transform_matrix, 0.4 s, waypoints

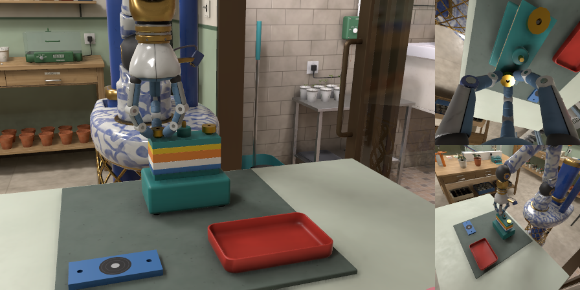R 454 -34 155, 0 0 -100, 99 -13 0, 21, tips 0 -18 146, 16 10 146, -15 10 146. Base. Camera 1204 -159 365, -91 29 -30, 30 95 1
matrix: 0.130 0.991 0.001 0.454 0.991 -0.130 0.004 -0.034 0.004 0.000 -1.000 0.155; gripper: 0.021; thumb: 0.000 -0.018 0.146; index: 0.016 0.010 0.146; middle: -0.015 0.010 0.146
base: 0.000 0.000 0.000

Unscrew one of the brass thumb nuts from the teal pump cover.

matrix: 0.412 0.911 0.003 0.454 0.911 -0.412 0.003 -0.034 0.003 0.001 -1.000 0.157; gripper: 0.025; thumb: 0.000 -0.020 0.146; index: 0.019 0.011 0.146; middle: -0.017 0.012 0.146
